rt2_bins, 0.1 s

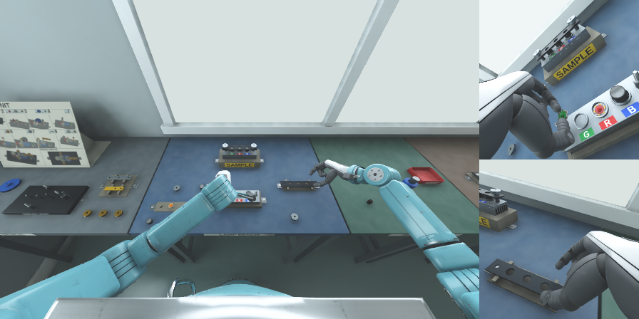R 505 -311 59, 0 51 -86, 100 0 0, 27, tips 15 18 124, 15 76 126, 7 44 74. L 440 52 69, 6 1 -100, -99 -14 -6, 6, tips 18 -32 107, 18 -61 108, 7 -44 65. Base. Head 0 48. Camera 118 0 606, 67 0 -74, 0 -100 0

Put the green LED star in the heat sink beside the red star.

0 128 128 128 128 128 128 182 128 128 128 128 128 128 128 128 128 128 126 126 128 128 128 249 128 128 128 128 128 128 128 128 128 128 128 128 128 128
